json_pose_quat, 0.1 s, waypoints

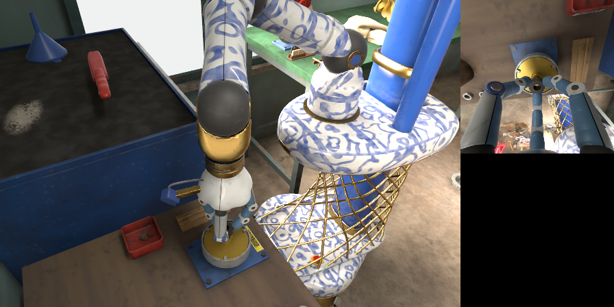R 504 296 884, 0 0 -100, -52 -86 1, 22, tips 0 -20 146, 16 9 147, -17 10 147. Camera 634 645 1366, -29 -71 -64, -93 37 0
{"arm": {"position": [0.504, 0.296, 0.884], "rotation": [0.003, 0.963, -0.269, -0.001], "gripper": 0.022, "thumb": [0.000, -0.020, 0.146], "index": [0.016, 0.009, 0.147], "middle": [-0.017, 0.010, 0.147]}}

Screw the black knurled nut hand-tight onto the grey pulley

{"arm": {"position": [0.504, 0.296, 0.878], "rotation": [0.003, 0.963, -0.271, 0.002], "gripper": 0.008, "thumb": [0.000, -0.013, 0.143], "index": [0.008, 0.005, 0.143], "middle": [-0.007, 0.004, 0.142]}}
